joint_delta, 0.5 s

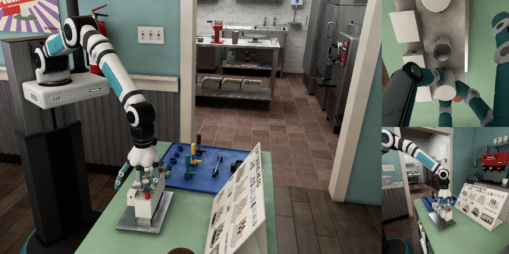R joints 3 59 68 0 51 21, 736 -37 146, 2 -1 -100, 92 -40 2, 19, tips 0 -17 146, 91 -30 145, 11 15 145, -10 14 145, -89 -29 145. Torso joints 818. Camera 1489 -605 756, -64 66 -39, 72 70 1

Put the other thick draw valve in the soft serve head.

R499507497499495501484t500511494i500500500m496491495r505493496l500500500
